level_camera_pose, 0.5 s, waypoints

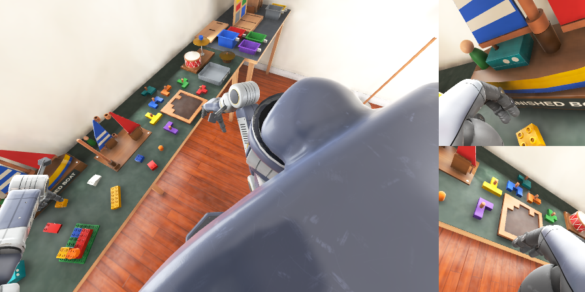R -23 522 416, 0 100 0, -73 0 68, 96, tips 15 -12 123, 21 106 124, 4 106 125, -13 107 122, -28 104 102. L -680 669 127, -3 100 0, 99 3 16, 42, tips 15 -18 124, 23 -76 125, 6 -75 125, -10 -40 66, -21 -39 60. Base. Camera 725, 0 87 50, 100 0 0
R494631354500600500427500568096t500500500i500500500m500500500r500500500l500500500 L330667282497600500599503516042t500500500i500500500m500500500r500500500l500500500 B500500500

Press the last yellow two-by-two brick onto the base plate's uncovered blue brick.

L330676282497600500599503516042t500501500 B500501500
